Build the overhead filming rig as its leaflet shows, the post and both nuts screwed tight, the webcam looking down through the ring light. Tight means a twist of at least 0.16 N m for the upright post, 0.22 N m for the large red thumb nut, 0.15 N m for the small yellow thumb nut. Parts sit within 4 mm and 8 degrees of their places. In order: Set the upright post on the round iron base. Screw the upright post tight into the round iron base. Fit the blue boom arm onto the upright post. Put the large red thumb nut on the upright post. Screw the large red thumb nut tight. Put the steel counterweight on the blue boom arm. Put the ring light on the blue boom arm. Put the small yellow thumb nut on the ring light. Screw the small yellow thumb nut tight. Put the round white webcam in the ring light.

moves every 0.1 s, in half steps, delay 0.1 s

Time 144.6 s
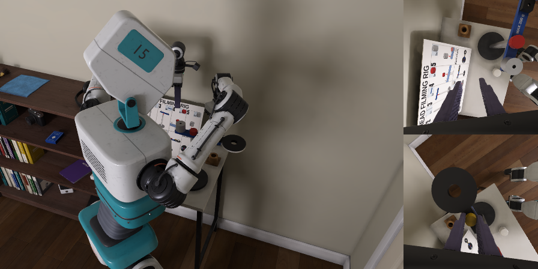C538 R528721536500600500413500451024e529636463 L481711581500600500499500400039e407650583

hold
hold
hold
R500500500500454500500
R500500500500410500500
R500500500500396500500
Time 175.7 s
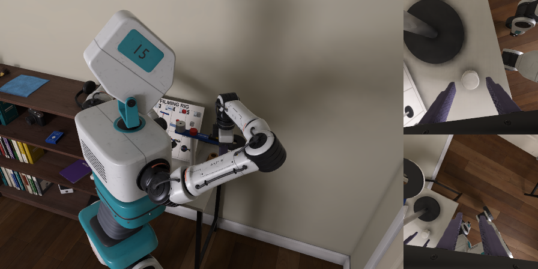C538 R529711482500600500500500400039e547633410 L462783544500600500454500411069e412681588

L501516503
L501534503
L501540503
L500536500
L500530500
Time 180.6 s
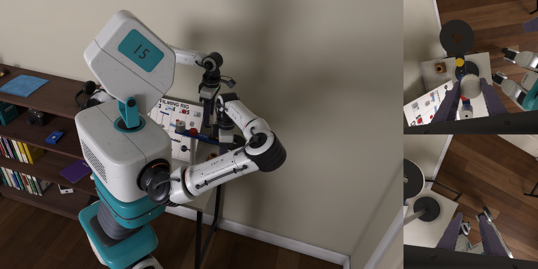C538 R529711482500600500499500400039e547633410 L519701533499600500468499405044e451641563

L602538489501498498500
L586540490
L565540492
L536538499502500496500
L514534504
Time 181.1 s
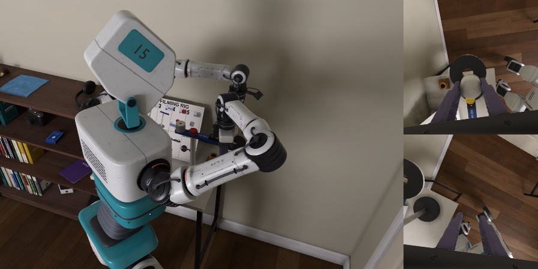C538 R529711482500600500499500400039e547633410 L542710529498600499469499405044e471650547

L502520505
L501506503
hold
hold
L499504502
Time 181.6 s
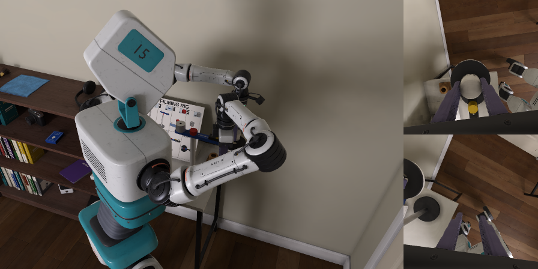C538 R529711482500600500499500400039e547633410 L545715530500600500469500405044e472653547

L499508502
L499508502
L500506500
L498506499
L498506499
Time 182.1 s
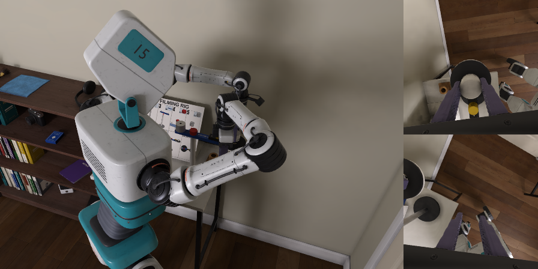C538 R529711482500600500499500400039e547633410 L545717530500600500469500405044e472653547

L500506500
L500508500
L500506500
hold
hold
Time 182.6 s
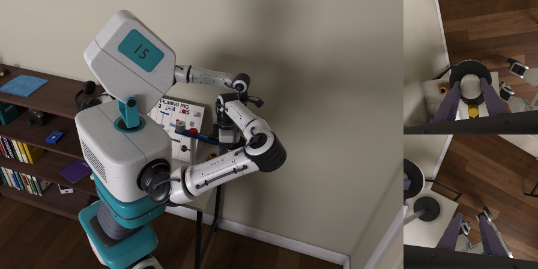C538 R529711482500600500499500400039e547633410 L545719530500600500469500405044e472654548

L500506500
L500512500
L500512500
L500510500
L499508502
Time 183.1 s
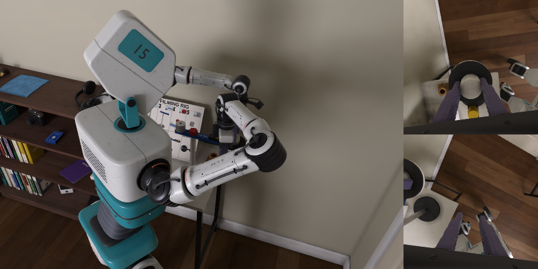C538 R529711482500600500499500400039e547633410 L545721530500600500469500405044e472655548

hold
hold
L500504500500500500516
hold
hold
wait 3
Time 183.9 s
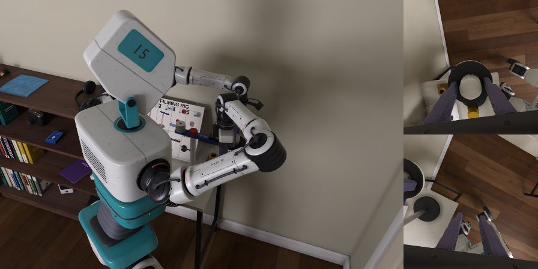C538 R529711482500600500499500400039e547633410 L545722530500600500469500405060e472655548

hold
hold
L500478500
L499458502
L497454501
L495458502
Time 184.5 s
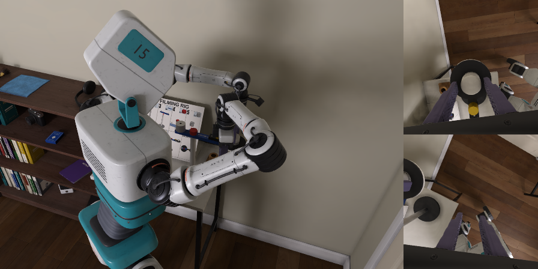C538 R529711482500600500499500400039e547633410 L545716530500600500469500405060e472653548

L479460508500502500500
L461460518500506500500
L442460526500508500500e448464547
L431462530500508500500
L431468532499508502500
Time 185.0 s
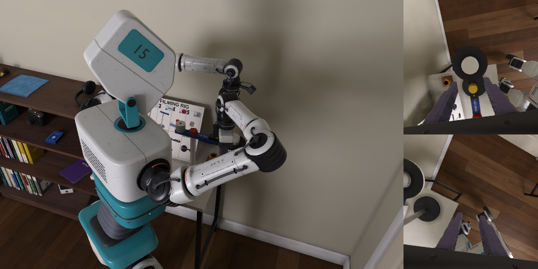C538 R529711482500600500499500400039e547633410 L535705535501600500465500406060e464646554

L435476532499508502500
L446482526499506502500
L460490519499504502500
L478496510
hold
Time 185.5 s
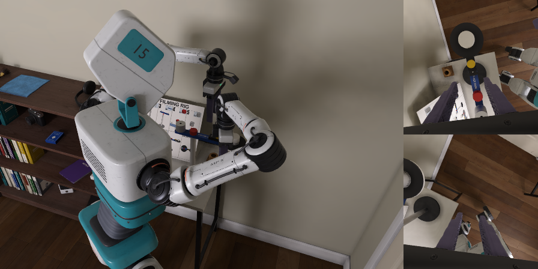C538 R529711482500600500499500400039e547633410 L520700542501600500460500409060e450642565

L500500500
hold
hold
hold
hold
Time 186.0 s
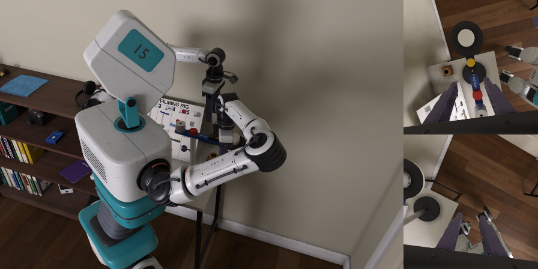C538 R529711482500600500499500400039e547633410 L520700542500600500460500409060e449642566

hold
hold
hold
hold
hold
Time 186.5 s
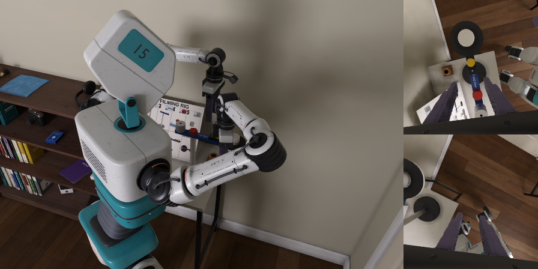C538 R529711482500600500499500400039e547633410 L520700542500600500460500408060e449642566

done
